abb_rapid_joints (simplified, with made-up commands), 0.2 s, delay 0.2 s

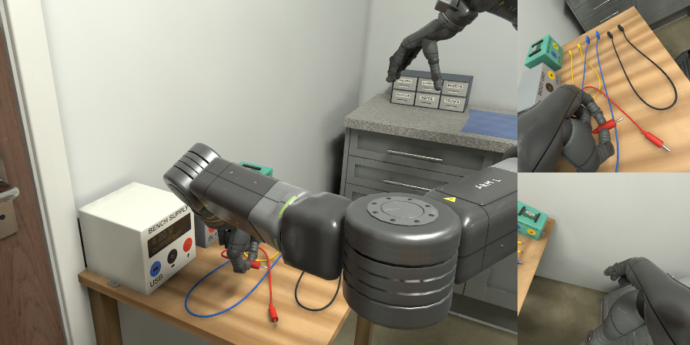R joints 127 29 -80 112 -94 98 -98, 433 -56 303, 0 0 -100, 100 0 0, 96, tips 15 -12 123, 21 106 124, 4 106 125, -13 107 122, -28 104 102. L joints 103 88 -100 90 122 -75 -59, 389 465 59, -17 0 -99, -51 85 8, 0, tips 18 -36 106, 19 -55 108, 6 -45 62, -10 -43 56, -22 -42 51. Torso joints 207. Base. Camera -91 867 501, 69 -61 -39, -66 -75 1
T_ROB_R: MoveAbsJ [126.9,29.5,-80.4,112.0,-93.7,97.9,-98.3], v10, fine, tool0;
T_ROB_R: g_MoveTo 96.0;
T_ROB_R: Set_thumb [15.0,-12.0,123.1];
T_ROB_R: Set_index [21.1,105.6,124.2];
T_ROB_R: Set_middle [4.0,106.3,125.3];
T_ROB_R: Set_ring [-12.5,106.7,121.6];
T_ROB_R: Set_little [-28.1,104.4,102.2];
T_ROB_L: MoveAbsJ [103.0,88.2,-99.6,90.1,121.8,-75.4,-59.3], v10, fine, tool0;
T_ROB_L: g_MoveTo 0.0;
T_ROB_L: Set_thumb [17.6,-35.7,105.6];
T_ROB_L: Set_index [18.7,-55.3,107.6];
T_ROB_L: Set_middle [6.3,-45.4,62.4];
T_ROB_L: Set_ring [-9.9,-43.1,55.7];
T_ROB_L: Set_little [-21.9,-41.9,50.9];
Set_torso [207.1];
Set_base [0.0,0.0,0.0];

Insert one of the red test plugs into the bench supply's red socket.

T_ROB_R: Set_thumb [14.9,-12.0,123.1];
T_ROB_L: MoveAbsJ [101.5,93.8,-96.7,101.2,106.8,-62.0,-20.7], v300, fine, tool0;
T_ROB_L: Set_thumb [20.6,-54.9,93.8];
T_ROB_L: Set_index [23.1,-36.6,94.5];
T_ROB_L: Set_middle [6.4,-45.4,62.3];
T_ROB_L: Set_ring [-10.0,-43.4,55.5];
T_ROB_L: Set_little [-21.5,-41.9,50.9];
Set_base [0.0,0.1,0.0];
